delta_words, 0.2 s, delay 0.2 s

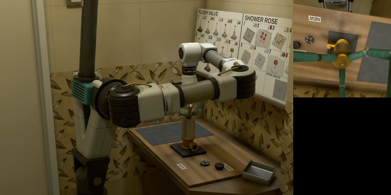R 164 578 1652, 0 100 0, 0 0 100, 26, tips 0 -19 167, 17 10 167, -16 10 167. Camera 727, -1 27 96, 100 2 0

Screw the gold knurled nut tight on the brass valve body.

R left 1 cw 52 close 15t500505497i494497497m505497497
